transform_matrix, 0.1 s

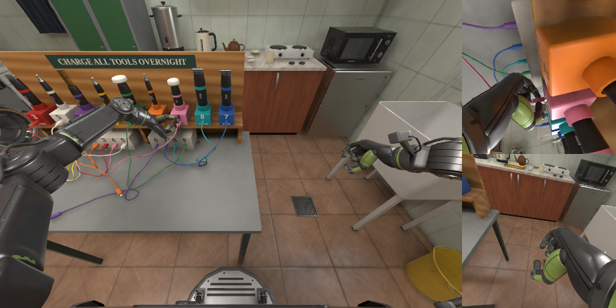R 439 -373 166, 16 43 -89, 96 -26 4, 16, tips 17 25 107, 17 69 108, 7 43 74, -10 40 66, -21 39 59. L 677 226 156, 48 -87 -11, 11 -6 99, 0, tips 16 -35 106, 18 -56 110, 7 -45 63, -10 -42 56, -22 -42 51. Base. Head 0 46. Camera 102 0 556, 70 0 -72, 0 -100 0
right matrix: 0.217 0.963 0.158 0.439 0.863 -0.265 0.430 -0.373 0.456 0.043 -0.889 0.166; gripper: 0.016; thumb: 0.017 0.025 0.107; index: 0.017 0.069 0.108; middle: 0.007 0.043 0.074; ring: -0.010 0.040 0.066; little: -0.021 0.039 0.059
left matrix: 0.870 0.106 0.482 0.677 0.490 -0.061 -0.870 0.226 -0.063 0.992 -0.105 0.156; gripper: 0.000; thumb: 0.016 -0.035 0.106; index: 0.018 -0.056 0.110; middle: 0.007 -0.045 0.063; ring: -0.010 -0.042 0.056; little: -0.022 -0.042 0.051
base: 0.000 0.000 0.000
head: 0.000 0.801

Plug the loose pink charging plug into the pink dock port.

right matrix: 0.216 0.963 0.158 0.439 0.864 -0.265 0.429 -0.373 0.455 0.044 -0.889 0.166; thumb: 0.016 0.025 0.106; index: 0.017 0.070 0.108; little: -0.021 0.040 0.059
left matrix: 0.865 0.116 0.488 0.679 0.497 -0.061 -0.866 0.226 -0.071 0.991 -0.110 0.158; thumb: 0.021 -0.057 0.091; index: 0.023 -0.035 0.092; ring: -0.011 -0.042 0.056
head: -0.002 0.800
